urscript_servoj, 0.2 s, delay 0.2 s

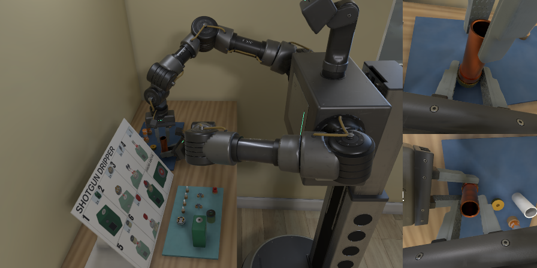R joints 109 13 -127 81 -61 23 -121, 603 -171 94, 0 0 -100, 99 16 0, 26. L joints 82 -15 -116 78 -38 -62 -31, 599 -171 28, 84 -28 -47, -31 -95 0, 33. Torso joints 725. Base. Camera 363 850 854, 7 -81 -58, -100 -5 -4
servoj([1.9044, 0.2209, -2.2116, 1.4085, -1.0631, 0.4061, -2.1169]) # right
rq_move(194) # right
servoj([1.4227, -0.2702, -2.0303, 1.3563, -0.6674, -1.0825, -0.5355]) # left
rq_move(179) # left
set_torso([0.725])
set_base([0.000, 0.000, 0.0000])

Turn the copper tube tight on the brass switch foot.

servoj([1.8285, 0.2555, -2.0481, 1.3601, -1.2207, 0.3336, -1.3328]) # right
rq_move(206) # right
servoj([1.4225, -0.2696, -2.0293, 1.3566, -0.6678, -1.0821, -0.5350]) # left
rq_move(188) # left
set_base([0.000, 0.000, -0.0002])
